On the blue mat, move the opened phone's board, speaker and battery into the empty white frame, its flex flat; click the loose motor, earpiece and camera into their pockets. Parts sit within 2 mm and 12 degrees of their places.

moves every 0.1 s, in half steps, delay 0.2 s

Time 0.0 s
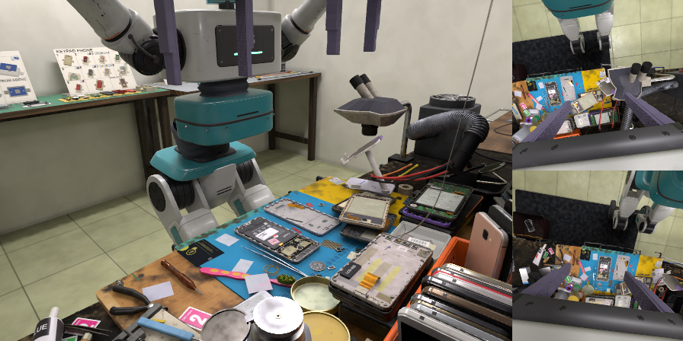C521 R484514394500600500572500569128e412455413 L552508441500600500572500569128e569453513

hold
R498500499
R494498493501506498500
R486496481500514496500
R478494470501522492500e470512505
R468494462504532489500e460516508
R457496455505540487500e450524506
R450500448506546485500e444534506
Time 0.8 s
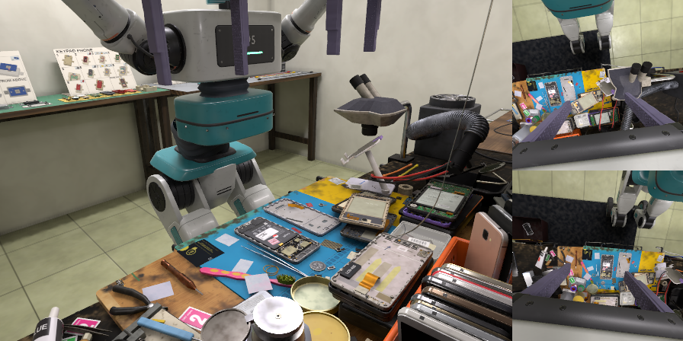C521 R482513391504600500578497562128e408456413 L552508441500600500572500570128e569453513

R444506446509550482500e441544507
R440516446514554480500e439554506
R441528449519556479500e443564503
R447542453525556480500e451572500
R457556457530554479500e458580496
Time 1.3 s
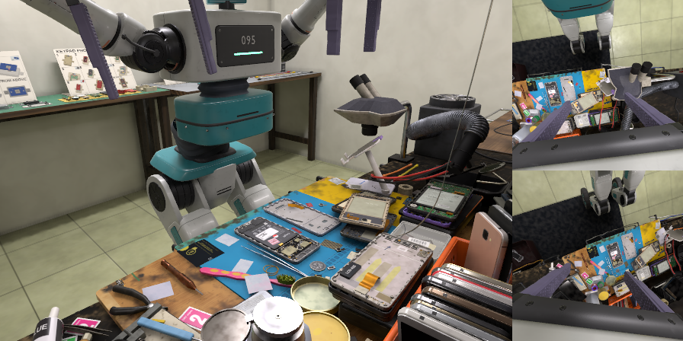C521 R467514377521598504595479521128e393467415 L552508441500600500572500570128e569453513

R471568465533552481500
R491576475536548484500
R511582483537540487500e500590478
R532582491539534489500e512590475
R549582500539528494500e527584470 Le498500499
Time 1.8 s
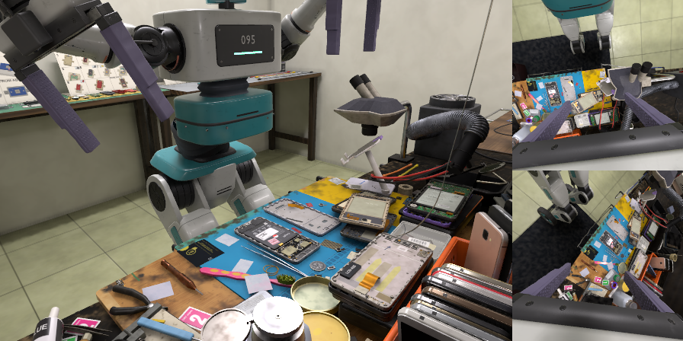C521 R458530367544588515586463465128e383490413 L552508441500600500572500570128e569453513

R563576510538522498500e538576468
R582568515535518499500e551570464
R584562520531512504500e556558466
R580546521526508506500e557538469
R577536524520504508500e556526473
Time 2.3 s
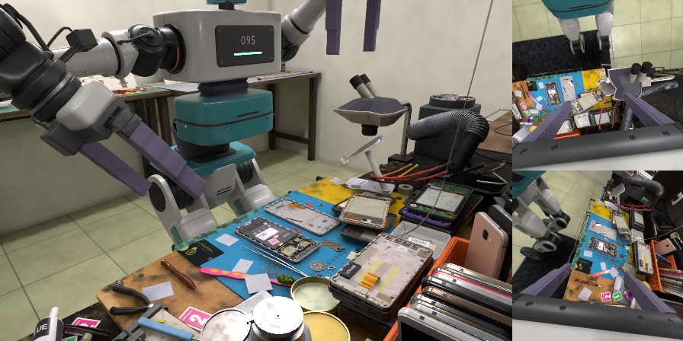C521 R472551367555577532571476434128e391512405 L552508441500600500572500569128e569453513

R570528523516502508500e553516476
R562522522512502509500e547510480
R551514518507502509500e541508484
R540510514506500507500e532504489
R528506511503500503500
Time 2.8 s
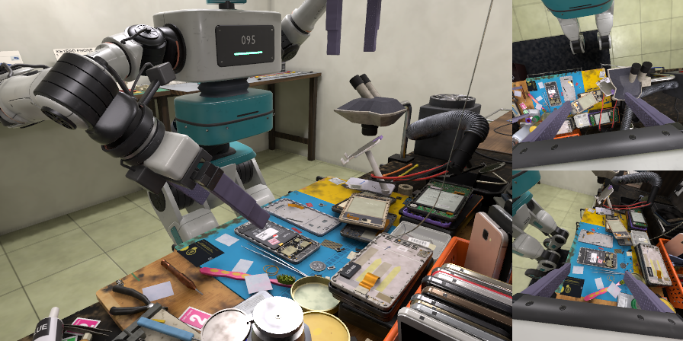C521 R492561373551574544570495428128e406519397 L552508441500600500572500570128e569453513

R515502506501500503500
R506502502
hold
hold
hold
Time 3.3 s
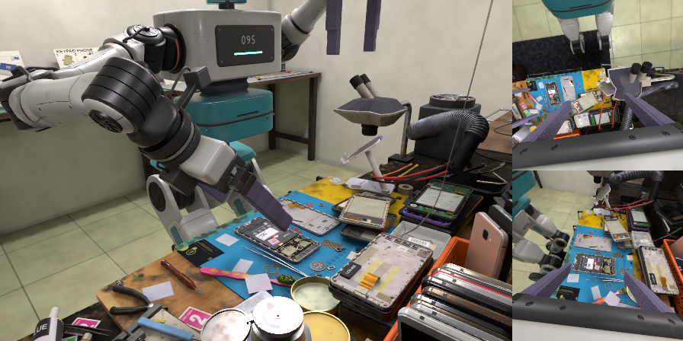C521 R499562376548574547570500428128e412520395 L552508441500600500572500570128e569453513

R511504504502500501460
R523510507503500503460
R539524511503500503460
R550538515503500503500
R557550518505500504460
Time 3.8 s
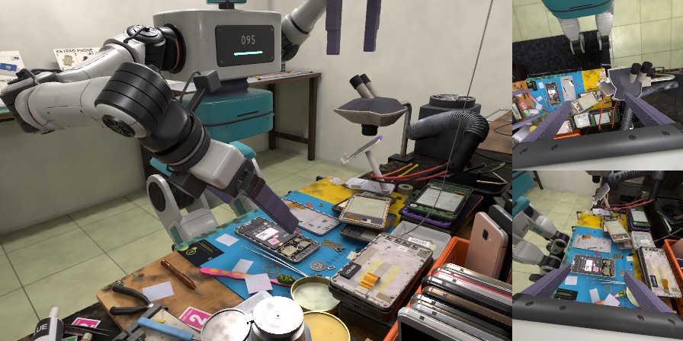C521 R502564376547574548570502428128e414521394 L552508441500600500572500570128e569453513

R555552518505500504460
R544548515503500503460
R529540509501500503475
R514522503
R504508501
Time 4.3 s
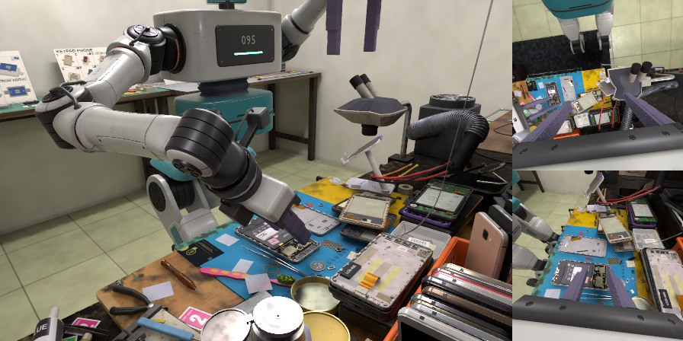C521 R516577381544574551570507429041e427527393 L552508441500600500572500570128e569453513

hold
R500500500
R502500501
R513504511501500503500
R520508521
R515506517
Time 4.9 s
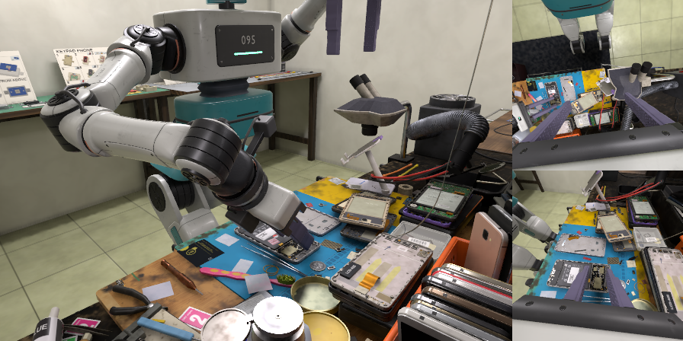C521 R517579381544574551570508429041e429529393 L552508441500600500572500570128e569453513

R504506506
R500514500
R500522500500500500492
R500520500
R499520502498500499500
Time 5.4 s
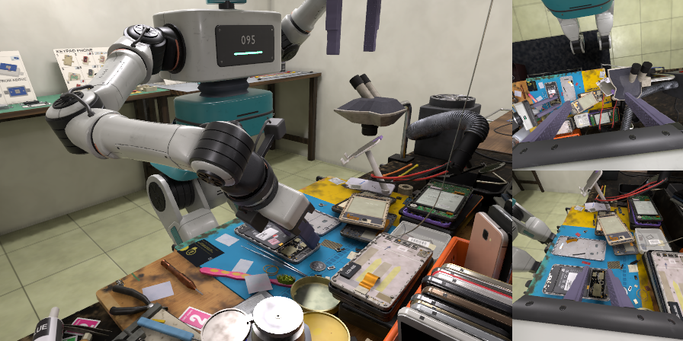C521 R520581384543574552570509429041e430530394 L552508441500600500572500570128e569453513

hold
hold
hold
hold
hold
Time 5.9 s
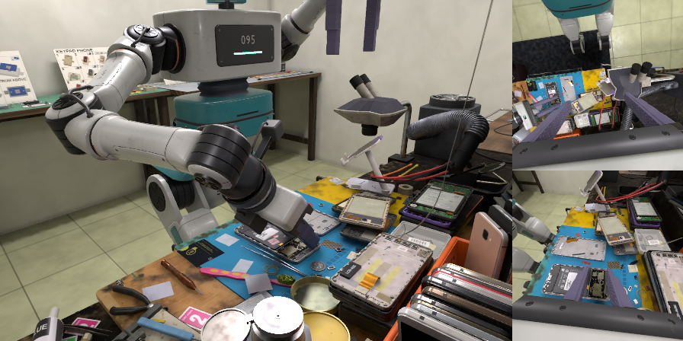C521 R520581384544573552570508429040e430530394 L552508441500600500572500570128e569453513

hold
hold
R497520501497500501506
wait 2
R497520501496500500508
R497518501492500499500
R497518501491500496500
